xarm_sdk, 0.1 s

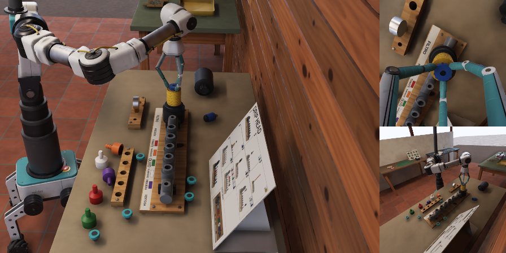R 565 -370 176, 0 0 -100, 92 -38 0, 33, tips 0 -22 199, 20 10 199, -20 13 199. Base. Camera 132 -1836 1024, 27 78 -56, 95 -31 2
arm.set_servo_cartesian([565.4, -369.6, 176.3, -179.9, -0.1, 67.6])
arm.set_gripper_position(159)
arm.move_thumb(0.0, -22.2, 198.8)
arm.move_index(20.0, 10.1, 199.2)
arm.move_middle(-20.0, 12.7, 199.0)
base.move(0.0, 0.0, 0.0)

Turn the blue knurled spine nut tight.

arm.set_servo_cartesian([565.0, -369.5, 176.8, -179.8, -0.1, 44.9])
arm.set_gripper_position(82)
arm.move_thumb(0.0, -2.3, 192.4)
arm.move_index(-7.1, -3.3, 188.6)
arm.move_middle(5.0, -3.3, 189.3)
base.move(0.0, -0.2, 0.0)
